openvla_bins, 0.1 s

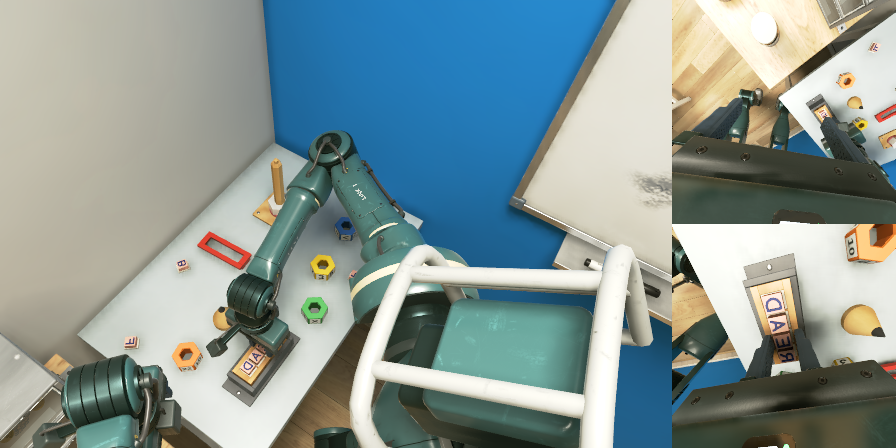R -145 239 988, -3 58 81, -84 -45 30, 30. L -233 283 663, -4 57 82, -11 -82 56, 110. Base. Camera 1018, 4 -57 -82

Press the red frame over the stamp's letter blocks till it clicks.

128 125 124 128 128 128 153 128 128 128 128 128 128 255 128 128 128
